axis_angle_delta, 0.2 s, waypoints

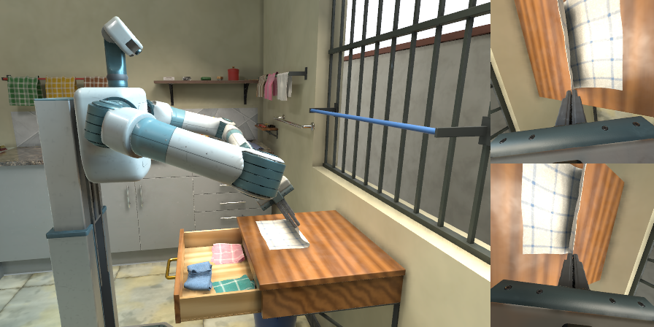R 636 -118 910, 56 0 -83, 83 0 56, 2. L 636 110 910, 56 0 -83, -83 0 -56, 2. Base. Camera 302 -1116 1372, 15 96 -23, 99 -16 -1

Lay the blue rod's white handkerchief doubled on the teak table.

right position: -2.2 0.0 -1.4; rotation: -0.01 -1.00 -0.01 3.0; gripper: 0.0
left position: -2.2 0.0 -1.4; rotation: -0.01 -1.00 0.00 3.0; gripper: 0.0
base: 0.0 0.0 0.0
